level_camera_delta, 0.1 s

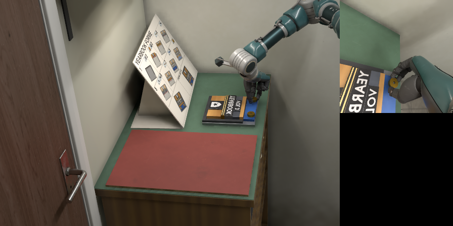R 209 1057 1774, 0 100 -2, 54 1 84, 19, tips 17 29 124, 25 63 126, 6 62 126, -10 43 56, -22 42 51. Base. Camera 1096, -5 52 85, 100 9 0

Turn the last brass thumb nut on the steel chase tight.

R499495498500446501502t500498500i500500499m500501499r500500500l500500500
